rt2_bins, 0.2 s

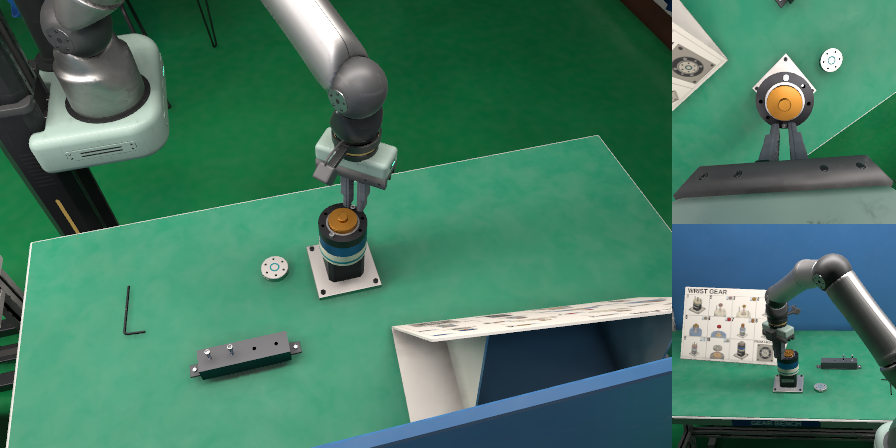R 441 -410 146, 0 0 -100, -79 61 0, 12. Camera 291 -962 827, 13 60 -79, 97 -23 -2

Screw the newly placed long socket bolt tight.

0 126 128 128 128 128 200 227
